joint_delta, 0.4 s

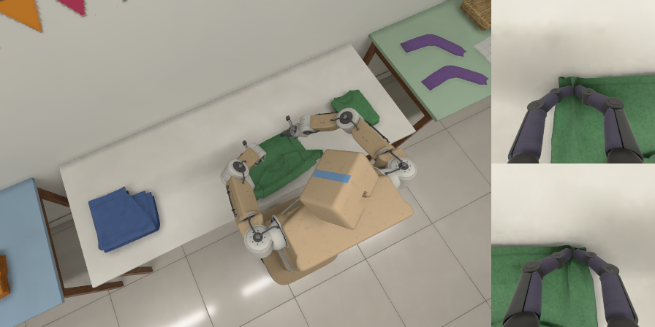R joints 77 5 -126 61 -39 -17 -120, 524 -150 14, 43 1 -90, 1 -100 -1, 0, tips 0 -10 143, 0 7 143. L joints 77 -2 -127 63 -45 -21 -105, 495 117 14, 42 4 -90, 10 -100 0, 0, tips 0 9 144, 0 -6 143. Torso joints 568. Base. Camera -28 331 1512, 30 -12 -94, -43 -90 -2

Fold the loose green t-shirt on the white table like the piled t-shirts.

R552522523578448486534500t500516492i500477487 L551516529572446494537500t500481490i500527484 B500500500
